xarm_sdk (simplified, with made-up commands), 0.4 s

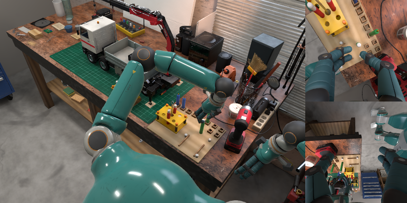R 360 -191 989, 4 33 -94, -99 12 0, 110, tips 0 -64 146, 12 63 147, -12 63 147. L 493 36 960, 17 23 -96, 79 -61 0, 18, tips 0 18 144, 12 -18 146, -12 -17 146. Base. Camera -227 -184 1735, 60 41 -69, 57 -82 0
right.set_servo_cartesian([360.4, -191.4, 989.3, -179.9, 19.5, -97.1])
right.set_gripper_position(740)
right.move_thumb(0.0, -63.8, 145.7)
right.move_index(11.5, 63.1, 146.8)
right.move_middle(-11.5, 63.1, 146.8)
left.set_servo_cartesian([493.2, 36.0, 959.7, -179.9, -16.6, 52.2])
left.set_gripper_position(123)
left.move_thumb(0.0, 17.9, 144.5)
left.move_index(11.5, -17.7, 145.9)
left.move_middle(-11.5, -17.2, 145.9)
base.move(0.0, 0.0, 0.0)

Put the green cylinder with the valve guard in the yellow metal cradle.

right.set_servo_cartesian([360.6, -191.5, 989.5, -179.9, 19.4, -97.1])
right.set_gripper_position(741)
right.move_thumb(0.0, -64.0, 145.7)
right.move_index(11.5, 62.6, 147.2)
right.move_middle(-11.5, 62.6, 147.2)
left.set_servo_cartesian([509.1, 44.0, 957.6, -179.6, -1.9, 56.4])
left.set_gripper_position(139)
left.move_thumb(0.0, 19.4, 145.5)
left.move_index(11.5, -18.5, 146.9)
left.move_middle(-11.5, -18.2, 146.9)
